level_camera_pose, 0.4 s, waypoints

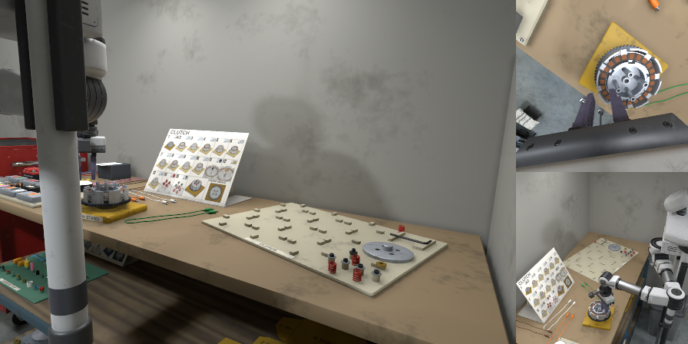R -520 176 984, 0 100 -1, 91 0 41, 27. Base. Camera 299, 1 14 99, 100 -4 0
R370544496500600499591500541027 B500500500

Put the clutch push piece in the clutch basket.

R389539498501600499588500547016
